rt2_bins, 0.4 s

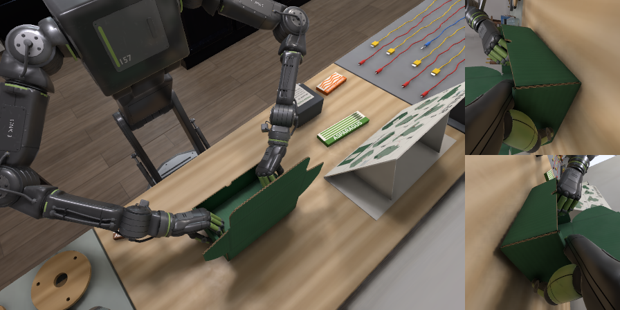R 513 -113 36, 49 14 -86, 0 99 17, 12, tips 16 36 124, 20 61 125, 4 65 125, -12 64 121, -27 66 110. L 516 127 29, 67 -5 -74, 5 100 -3, 5, tips 14 -31 124, 21 -51 125, 4 -51 123, -13 -49 121, -27 -48 109. Base. Camera 819 -171 807, -52 28 -81, 60 80 -10

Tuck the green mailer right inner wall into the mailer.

0 132 129 131 146 93 120 228 128 129 128 128 128 128 128 128 128 128 128 128 128 128 128 128 128 128 128 128 128 255 128 129 128 128 128 128 128 128 128 128 128 128 127 127 128 128 128 128
